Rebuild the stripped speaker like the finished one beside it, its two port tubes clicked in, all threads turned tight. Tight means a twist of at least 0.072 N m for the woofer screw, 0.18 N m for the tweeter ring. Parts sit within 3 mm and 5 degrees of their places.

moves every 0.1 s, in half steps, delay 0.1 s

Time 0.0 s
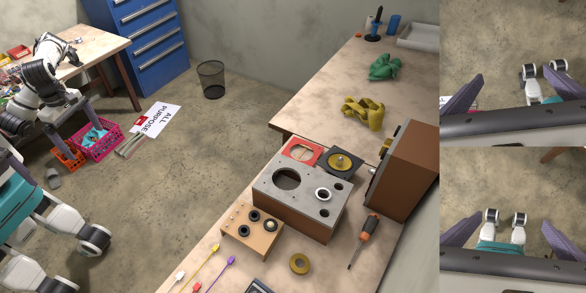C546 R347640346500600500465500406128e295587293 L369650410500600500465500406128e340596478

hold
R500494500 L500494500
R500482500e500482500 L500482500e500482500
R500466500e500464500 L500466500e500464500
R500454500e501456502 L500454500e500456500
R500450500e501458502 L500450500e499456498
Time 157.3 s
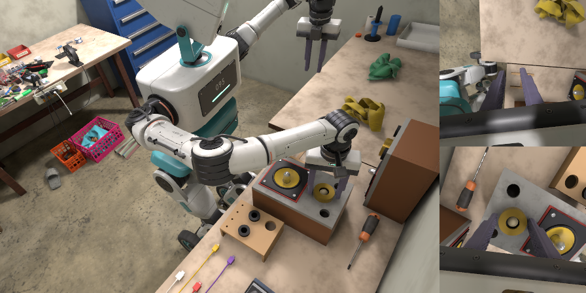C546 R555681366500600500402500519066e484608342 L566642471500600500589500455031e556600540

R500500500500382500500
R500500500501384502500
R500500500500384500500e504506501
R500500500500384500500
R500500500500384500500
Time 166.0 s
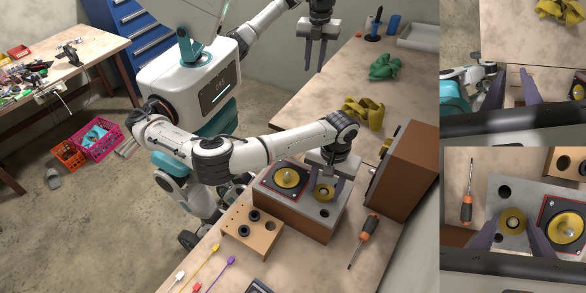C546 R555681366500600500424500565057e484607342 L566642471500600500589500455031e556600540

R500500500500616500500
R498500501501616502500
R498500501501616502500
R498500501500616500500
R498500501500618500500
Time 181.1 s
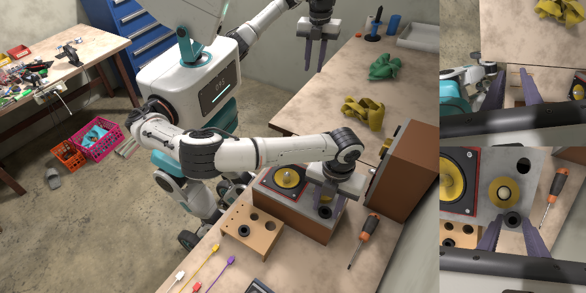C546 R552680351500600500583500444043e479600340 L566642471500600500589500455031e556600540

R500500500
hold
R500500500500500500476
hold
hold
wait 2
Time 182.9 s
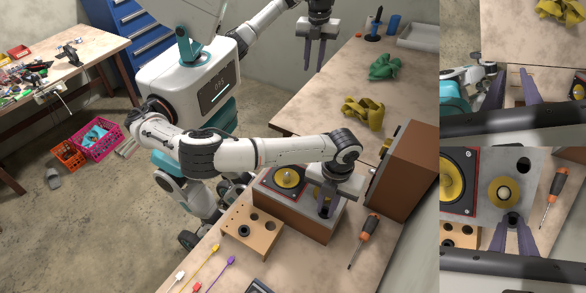C546 R552681351501600500583499444019e479601340 L566642471500600500589500455031e556600540

R500524500
R498508501
R490488501
R475468500
R444462498
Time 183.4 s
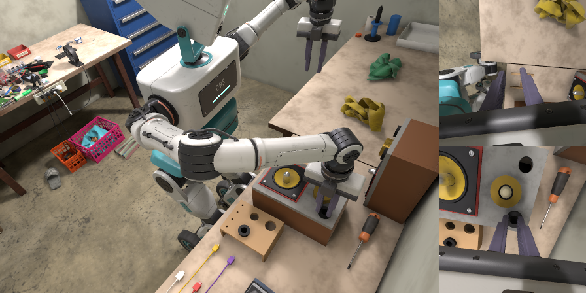C546 R551679351500600500583500444019e478600340 L567642471500600500589500455031e556601540

R412476496500500500527
R393490493
R385498495e401480462
R384506498
R385514495
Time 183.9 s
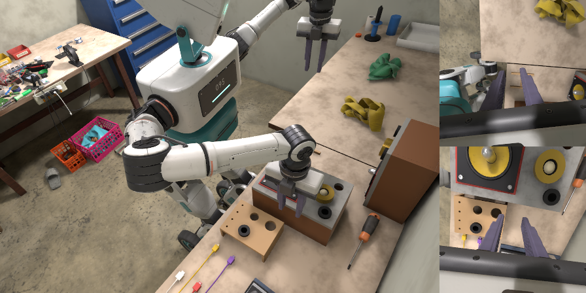C546 R524675350501600500583499444046e456593330 L566642471500600500589500455031e556600540

R387528495
R393540495
R413556498
R437568498e454552483
R467558498e480544487
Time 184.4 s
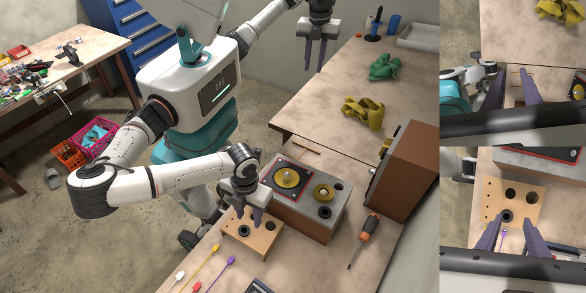C546 R497686349501600500583499444046e429599323 L566642471500600500589500455031e556600540

R487538499e494528491
R496518501
R500506500
hold
hold
R500512500
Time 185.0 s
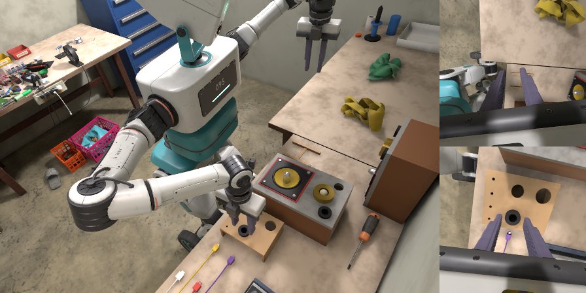C546 R494693349500600500583500444046e427606321 L566642471500600500589500455031e556600540

R500524500
R500530500e507520496
R499528498e500526494
R499516498e499520496
hold
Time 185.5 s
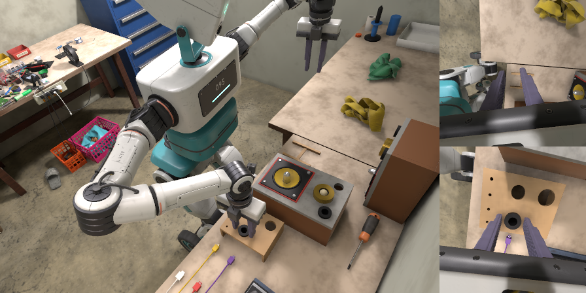C546 R494699349500600500583500444046e428610320 L567642471500600500589500455031e556600540

hold
R500500500500500500480
hold
hold
hold
hold
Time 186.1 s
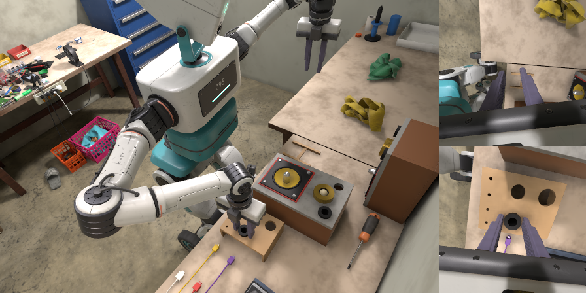C546 R494699349500600500583500444036e428611319 L566642471500600500589500455031e556600540

hold
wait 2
R500486500
R500466500
R500438500
R504412501
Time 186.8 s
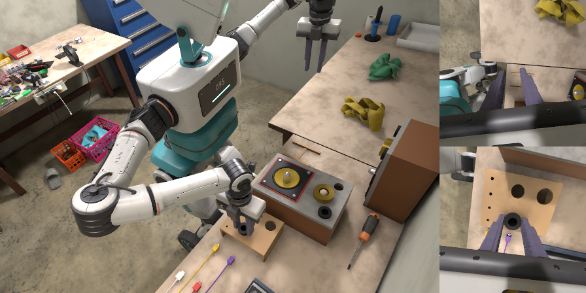C546 R494694349500600500583500444036e427610320 L566642471500600500589500455031e556600540

R516398506
R534396512e530450513
R561410519e560442517
R583428526e585446523
R597448532
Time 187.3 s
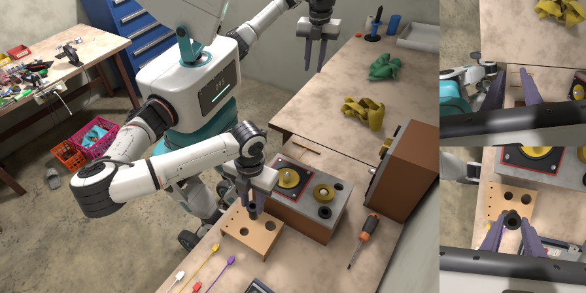C546 R504668352500600500583500444036e432598323 L566642471500600500589500455031e556600540

R606462534
R611476535
R612486535
R612494535
R612498535
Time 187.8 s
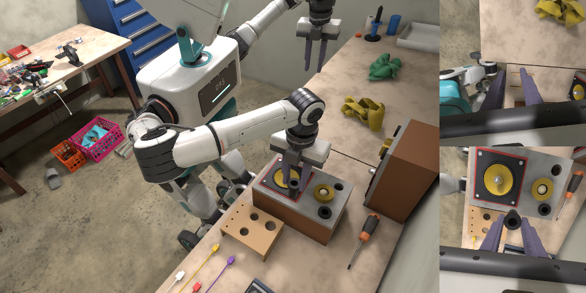C546 R534659362499600501583501444036e461591333 L566642471500600500589500455031e556600540

R614504534
R612512533
R601526529
R585536523
R554540510
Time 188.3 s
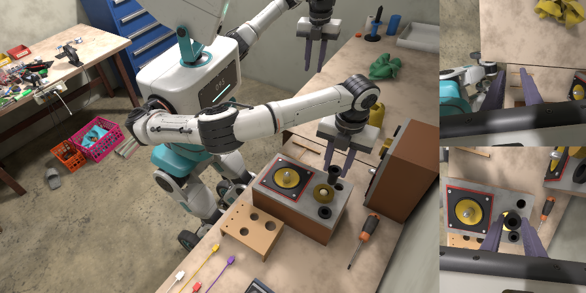C546 R563663371499600501583502444036e489596353 L567642471500600500589500455031e556600540

R523536502
R505520497
hold
hold
hold
R499504498
